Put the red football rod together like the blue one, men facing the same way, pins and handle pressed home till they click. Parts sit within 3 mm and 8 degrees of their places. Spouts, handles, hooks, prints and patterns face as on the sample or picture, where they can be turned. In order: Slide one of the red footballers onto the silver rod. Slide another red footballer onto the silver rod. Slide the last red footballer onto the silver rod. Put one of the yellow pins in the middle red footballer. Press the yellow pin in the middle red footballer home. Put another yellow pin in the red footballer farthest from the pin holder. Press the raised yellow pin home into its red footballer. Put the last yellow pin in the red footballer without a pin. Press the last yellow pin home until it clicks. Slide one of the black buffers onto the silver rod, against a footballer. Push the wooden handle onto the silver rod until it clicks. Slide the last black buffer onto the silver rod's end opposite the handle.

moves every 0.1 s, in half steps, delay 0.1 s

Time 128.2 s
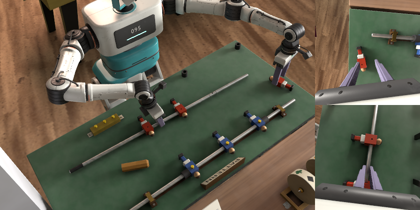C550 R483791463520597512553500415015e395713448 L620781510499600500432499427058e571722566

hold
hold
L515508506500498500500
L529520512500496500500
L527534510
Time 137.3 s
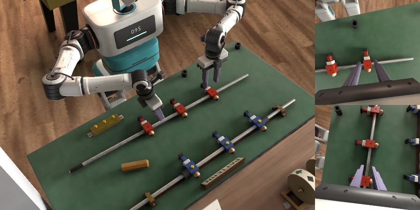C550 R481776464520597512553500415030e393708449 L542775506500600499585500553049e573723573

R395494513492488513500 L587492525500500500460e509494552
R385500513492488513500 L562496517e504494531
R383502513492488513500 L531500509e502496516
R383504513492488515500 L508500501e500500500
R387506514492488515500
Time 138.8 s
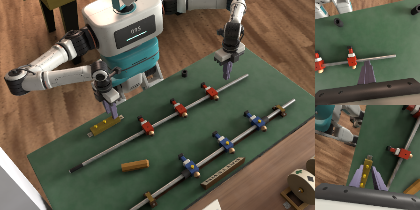C550 R430780470500600500568500427033e355712461 L559774511500600499585500553000e575722583

R500524500500500500467
R500514500
hold
R500500500
hold
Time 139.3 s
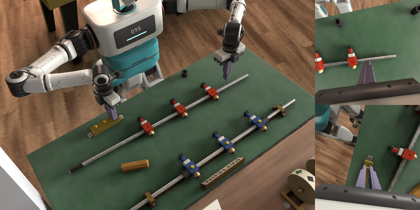C550 R430784470500600500568500427011e355713460 L559774511500600499585500553000e575722583

hold
R500498500
R500482500
R500468500e499482504
R500464500
R500464500
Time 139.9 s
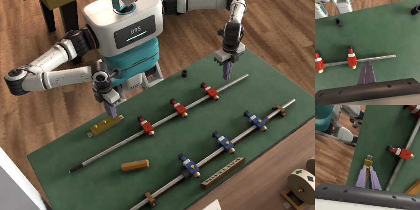C550 R430779470500600499568499427011e355711461 L559774511500600499585500553000e575722583

R504458501502498500500
R518452501500490500500
R556466504500470500500
R594486508500452502500
R614498511500442500500e623466461
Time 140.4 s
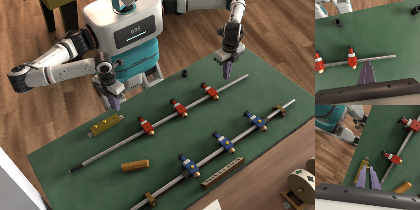C550 R438770470500600500579500439011e361706458 L559773511500600499585500553000e575722583

R618500511500440498500
R616500511500440498500
R618502509500438498500
R620502509500438498500
R618502509500440498500e612504508
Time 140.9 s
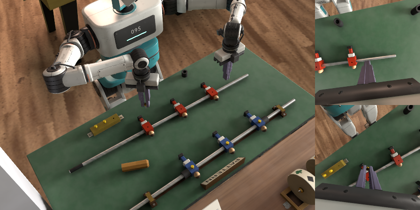C550 R471770473499600500600501492011e396701451 L559774511500600500585500553000e575722583

R618502507499440496500e607504518
R616502507499440496500e603508525
R606506507498444498500
R590512505498452498500
R557526500498470498500
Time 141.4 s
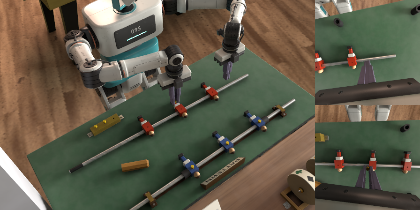C550 R502771477499600500589501546011e427703457 L559774511500600500585500553000e575721583

R523534497498488498500
R505524497
R500508498500500498500
hold
hold
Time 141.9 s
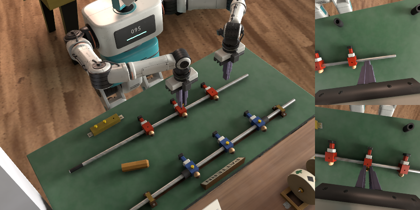C550 R507776476500600500584500554011e434707459 L559774511500600499585500553000e575721583

hold
R498502502
R497506504
R495508503
R495508503
R498508502
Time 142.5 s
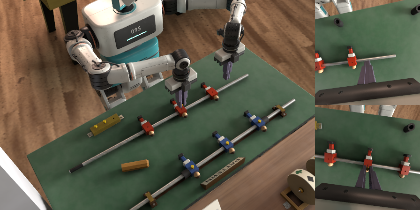C550 R506777477500600500584500554011e433707459 L559774511500600499585500553000e575721583

R500508500
R500510500
R500510500
R500510500
R500510500
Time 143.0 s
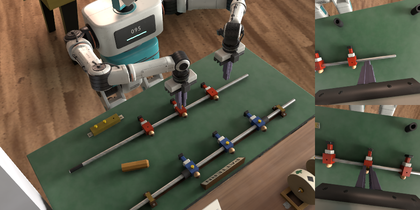C550 R506779477500600500584500554011e433709458 L559774511500600499585500553000e575721583

R500510500
R500510500
R500512500
R500512500
R500510500
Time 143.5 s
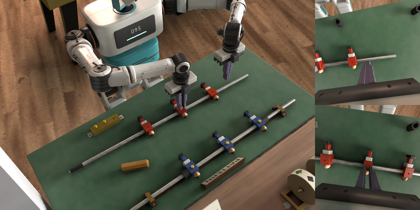C550 R506782477500600500584500554011e433710458 L559774511500600499585500553000e575721583

R500512500
hold
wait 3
R500502500
R500500500500500500511
hold
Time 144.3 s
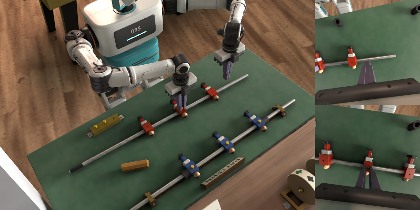C550 R506783477500600500584500554011e433711458 L559774511500600499585500553000e575721583

hold
hold
R500496500
R502486500
R498472500500500500510 L496500497
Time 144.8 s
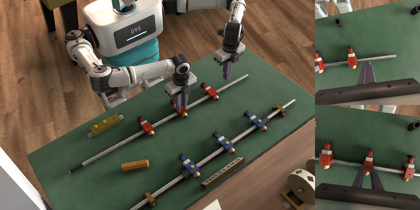C550 R506783477500600500584500554022e433711458 L559774511500600499585500553000e575721583

R486462498502502502500 L478500485
R466462495506508503500 L452500471
R431476488509516505500 L426502453
R397490483515524508500 L407502442
R381498483519528509500e392504466 L398500437
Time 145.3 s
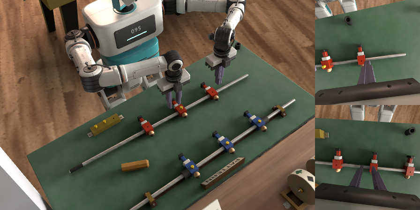C550 R495775476497600505589500547032e426707455 L547774503500600500585500553000e573722574

R379500482519528509500e385506473 L398500437e463490406
R381500483519528507500e381512483 L398500437e455488406
R379500484519528507500 L398502437e447494407
R379500482519526507500 L400502437e442498415
R381500483519526505500 L409504442e442496427
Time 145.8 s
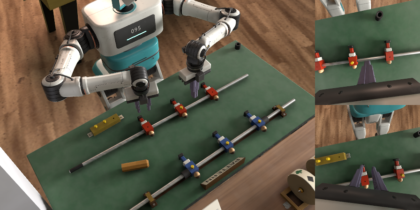C550 R462774470496597523598499521032e393709449 L518774485500600500585500553000e562720548

R383500483519528505500 L437518462e455504449
R383496483520528503500 L466530481
R387500483520526503500 L489522492
R395502483518524503500 L498506498
R423512487514518502500
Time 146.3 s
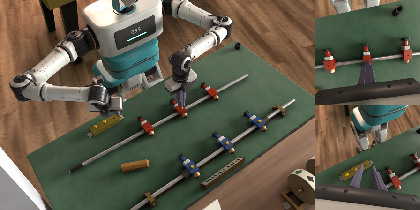C550 R430774466503591541600499495032e359717458 L506779477500600500585500553000e552721536

R454520493508510501500
R480516497504504501500e484502512
R494506499e495494503
hold
hold
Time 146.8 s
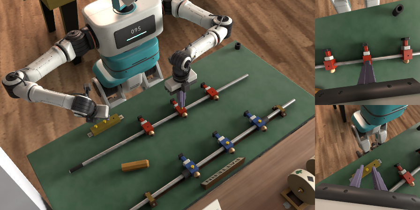C550 R421777464506589546599500488032e348719464 L506779477500600499585500553000e553721536

R500514500 L500508500
R500526502 L500514500
R500528502 L500518500
R500524500 L500518500
L500518500
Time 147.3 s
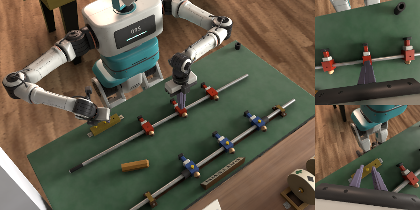C550 R421782465506589546599500488032e348720464 L506781477500600499585500553000e553722536

R500504498 L502520500
L502522500
R502500500500500500468 L502528500502500500500
L502530500
hold
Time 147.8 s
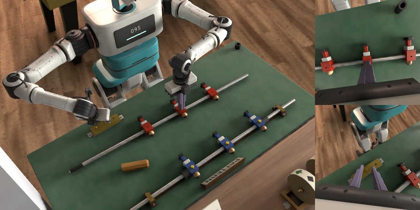C550 R421783465506589546599500488032e348721464 L506783477500600499585501553000e553723536

R501502496
hold
hold
R503498496 L502526502
R503484496 L502506502
R502468498 L504482503
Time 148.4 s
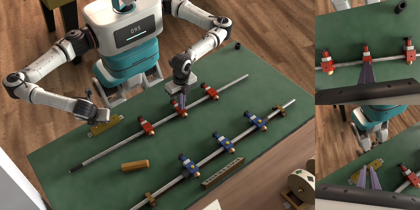C550 R421783465506589546599500488011e348721464 L506783477500600499585501553000e553723536

R500462500 L519462511
R500462502 L537452524
R506456503500502500500 L567472542
R519452505500506500500 L593490558
R558466517500514502500 L604498566e560502590
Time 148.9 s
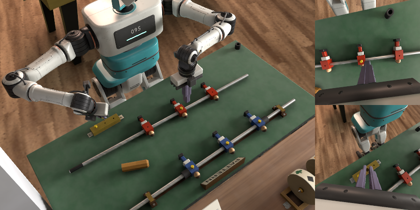C550 R421773465506589546599499487011e349719464 L515775483500600500585500553000e559720543

R595486528502524502500 L606498564e551498592
R614498533500528500500 L606500564e544502597
R618502536500530498500 L604502566e535506594
R618500536501532496500e565482471 L604500566e523504590
R618500534501532496500e571480474 L604498564e519502588
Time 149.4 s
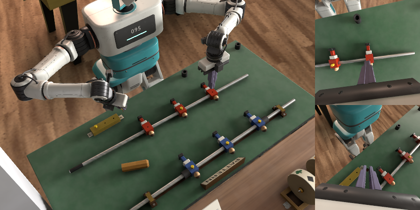C550 R446768472514589543594501467011e363715456 L544774501500600499585501553000e572721570

R618500534500532498500e578482475 L604498564e510500586
R618502534500532498500e584482480 L604500564
R619502532500532498500e591482485 L604498564
R619500532500532498500e594478492 L604498564
R619500532498530498500 L602498561
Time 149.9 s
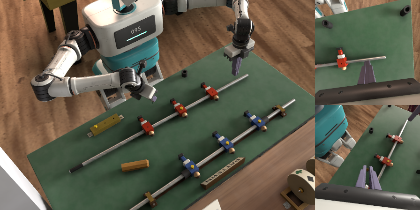C550 R479768482526589537580501440011e386709450 L573774519499600500585501553000e575722593

R619502532498530498500 L597500559
R619502532500532498500 L574500547
R619500530500532498500 L550500532
R619500530498532498500 L526500516
R617502529499530496500e599476541
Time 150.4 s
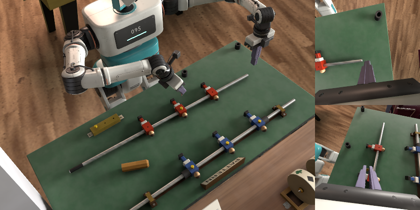C550 R511768491536589528560501420011e415703452 L595774533499600500585501553000e574722604

R605506528499528496500
R590512521498524498500
R557526512498516498500
R526534504500508498500
R508522497
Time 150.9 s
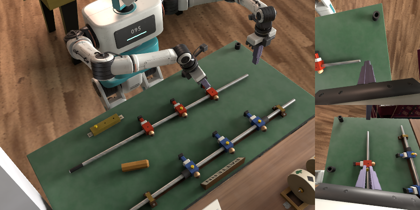C550 R536771498542589518540500408011e437701463 L596774534500600500585500553000e574722604

R502508498
hold
hold
hold
R504502501
R508502503
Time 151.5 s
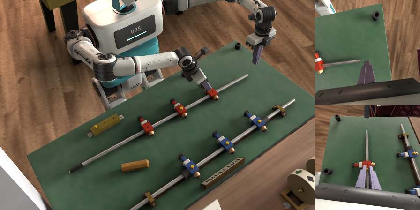C550 R538774498543589518539500408011e438702463 L596774534500600500585500553000e574722604

R510502503
R510502503
R509502505
R511502506
R512502504
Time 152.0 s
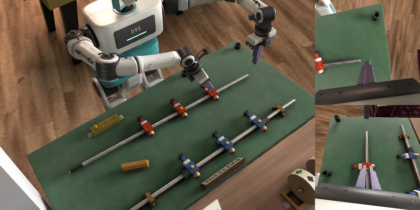C550 R540775499542589518539500408011e441703465 L596774534500600500585500553000e574722604

R510502503
R510502503
R510502503
R510502503
R509502505
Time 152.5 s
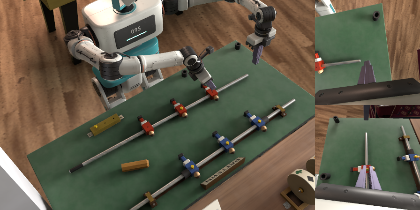C550 R543776500542589518539500408011e443704466 L596774534500600500585500553000e574722604

R506506503
R502508500
R500510500
R500510500
R500510500
